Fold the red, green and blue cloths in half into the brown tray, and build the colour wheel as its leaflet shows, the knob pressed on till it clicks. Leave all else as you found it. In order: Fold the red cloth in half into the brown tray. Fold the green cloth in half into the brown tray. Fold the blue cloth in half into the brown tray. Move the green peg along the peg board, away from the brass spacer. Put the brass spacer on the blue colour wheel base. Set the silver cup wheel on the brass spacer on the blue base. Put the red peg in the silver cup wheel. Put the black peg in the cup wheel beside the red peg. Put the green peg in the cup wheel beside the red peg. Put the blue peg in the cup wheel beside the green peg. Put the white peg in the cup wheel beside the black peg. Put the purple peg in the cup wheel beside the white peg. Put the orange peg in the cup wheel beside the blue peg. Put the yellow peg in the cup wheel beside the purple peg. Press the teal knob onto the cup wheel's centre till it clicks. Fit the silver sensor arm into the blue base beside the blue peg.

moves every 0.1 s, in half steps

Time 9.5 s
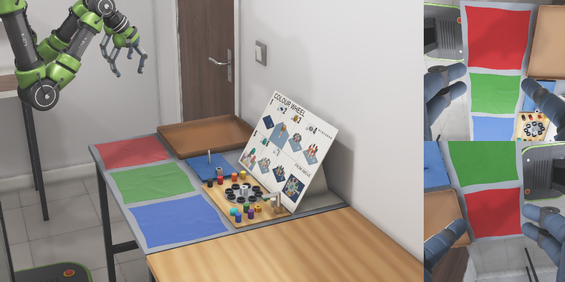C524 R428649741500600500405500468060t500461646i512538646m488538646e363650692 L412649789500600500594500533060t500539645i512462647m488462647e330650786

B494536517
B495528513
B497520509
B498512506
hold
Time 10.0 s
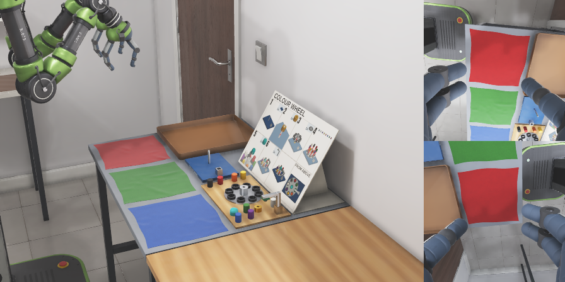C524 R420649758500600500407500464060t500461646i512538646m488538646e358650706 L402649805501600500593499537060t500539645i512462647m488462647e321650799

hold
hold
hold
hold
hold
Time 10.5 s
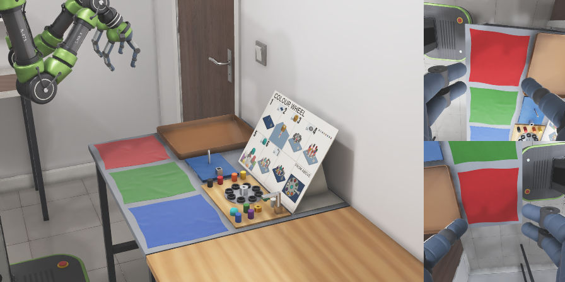C524 R420649757500600500407500464060t500461646i512538646m488538646e358650706 L403649804500600501593499537060t500539645i512462647m488462647e321650799

hold
R498504498 L498504500
R500514498e500514500 L500512498e502514500
R500524498e502526502 L499524496e502526500
R498536498e503540504 L498536498e504540499
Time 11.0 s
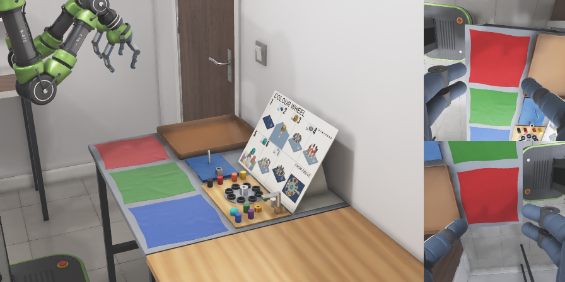C524 R420651758500600500407500464060t500461646i512538646m488538646e357652706 L402651804500600500593500537060t500539645i512462647m488462647e321652799

R498544498e502546502 L498544498e502546500
R498554500e498552498 L498554500e498552500
R498562500e495554495 L498562500e492554499
R498560498e495554497 L498560498e494554501
R498556498e497552496 L498556498e496552501
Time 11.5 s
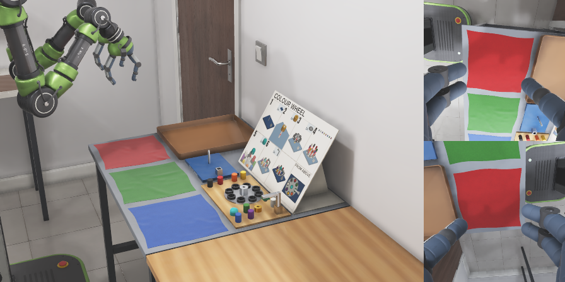C524 R420663758500600500407500464060t500461646i512538646m488538646e357663705 L402663805500600500593499537060t500539645i512462647m488462647e320663799

R498548498e500550500 L498548498e500550500
R498548498e500550500 L498550500e500550500
R498550500e500550500 L498550500e500550500
R498550500e500550500 L498550498e500550500
R498548500e502550502 L498546498e502550500
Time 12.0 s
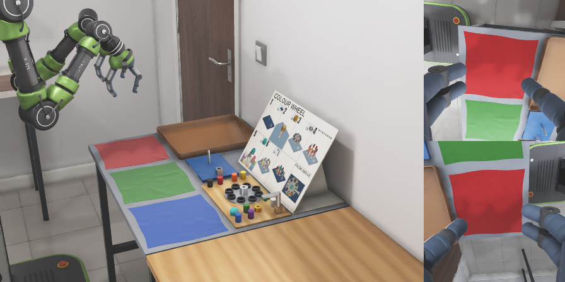C524 R420674758500600500407500464060t500461646i512538646m488538646e357674705 L402674805500600500593499537060t500539645i512462647m488462647e320674799

R498550498e500550500 L498548498e502550500
R498548498e500550502 L498548500e502550500
R498548498e502550502 L498548500e502550500
R498548498e500550502 L498550498e500550500
R498548498e500550502 L498548498e502550500
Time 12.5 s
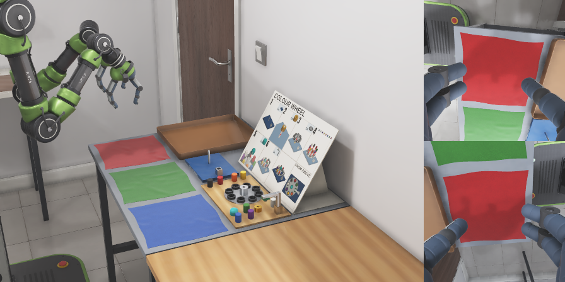C524 R420685758500600500407500464060t500461646i512538646m488538646e357685705 L402685805500600500593499537060t500539645i512462647m488462647e320685799

R498546498e502550502 L498548498e502550500
R498548500e502550502 L498548500e502550500
R498550500e500550502 L498548500e502550500
R498550500e500550500 L498550500e502550500
R498548498e500550500 L498548498e502550500
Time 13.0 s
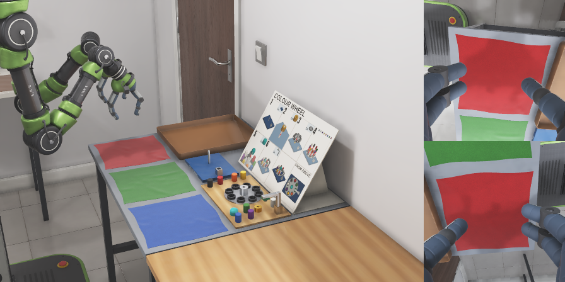C524 R420695758500600500407500464060t500461646i512538646m488538646e357696705 L402695805500600500593499537060t500539645i512462647m488462647e320696799

R498550498e500550500 L498550498e500550500
R498550498e500550500 L498548498e502550500
R498550500e500550502 L498550498e502550500
R498548500e502550502 L498550500e502550500
R498548500e502550502 L500548500e502550500
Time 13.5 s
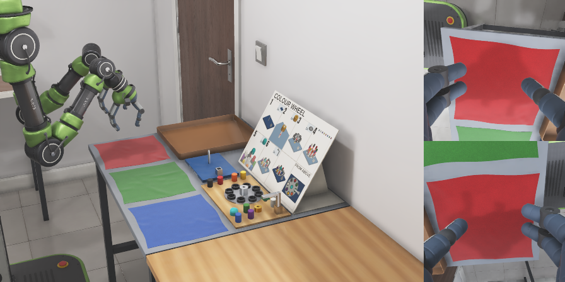C524 R420707758500600500407500464060t500461646i512538646m488538646e357707705 L402707804500600500593499537060t500539645i512462647m488462647e320707799

R498542498e505550503 L498542500e506550501
R498534498e508548509 L498534498e512548500
R500522498e507534507 L498522498e510534500
R500512500e505518505 L500512498e506518499
hold
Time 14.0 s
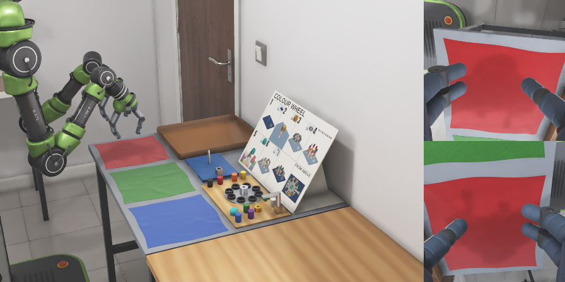C524 R420714758500600500407500464060t500461646i512538646m488538646e358716706 L402714804501600500593499537060t500539645i512462647m488462647e321716799

hold
hold
R498506500 L500506500
R500514500 L502514500
R505530503 L508530499
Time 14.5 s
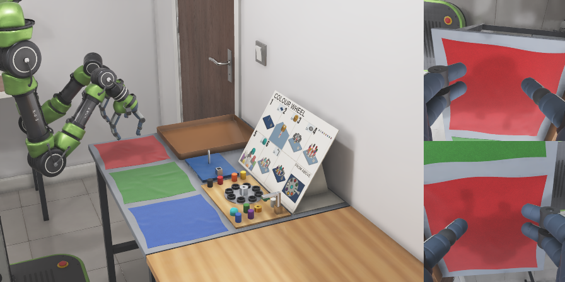C524 R420716758500600500407500464060t500461646i512538646m488538646e357716706 L403716804500600500593500537060t500539645i512462647m488462647e321716799

R509544504 L511542496
R511556506 L515556495500502500500
R511562506500502500500 L517560495
R513564506 L517564495498502500500
R513564506 L517564495
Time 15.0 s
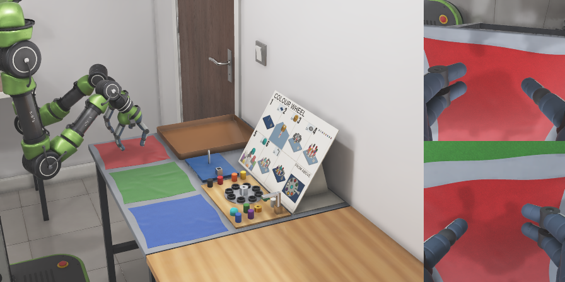C524 R423728759499600500407499464060t500461646i512538646m488538646e354716702 L407728804500600500593500536060t500539645i512462647m488462647e317716799

R513562506500500500500 L518562497
R511556506 L516556497500502500500
R507542505 L511542496
R505528503 L506528497
L502514498500500500500
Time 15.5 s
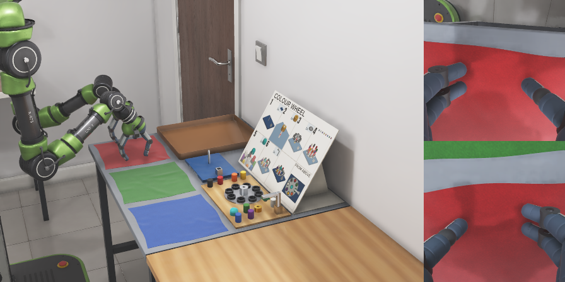C524 R425738761499600499407499464060t500461646i512538646m488538646e352717700 L410738803499600500594501535060t500539645i512462647m488462647e314717799

R500506500
hold
hold
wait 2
R498500500 L500502500
R498504500 L500504500
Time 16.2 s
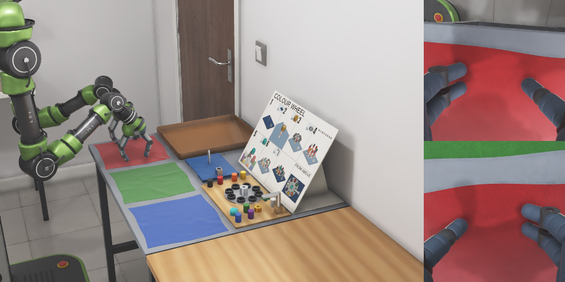C524 R426739761499600500407499464060t500461646i512538646m488538646e352717700 L410739803499600500594501535060t500539645i512462647m488462647e314717799

R498506498 L498506500
R498506498 L498506498
R498506498 L498506498
R498506500 L498506498
R500506500 L498506500
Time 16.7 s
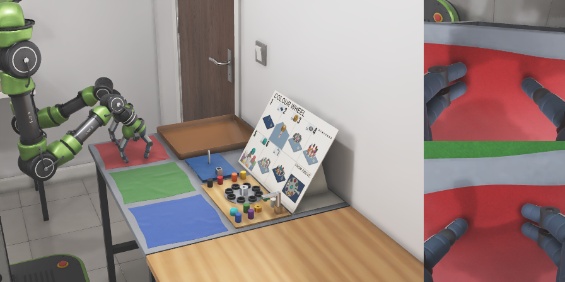C524 R426741761499600500407499464060t500461646i512538646m488538646e351717700 L410741803499600500594501535060t500539645i512462647m488462647e314717799

R500506500 L498508500
R498506498 L500508500
R498506498 L498508500
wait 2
Ri500501501
Rm500501501
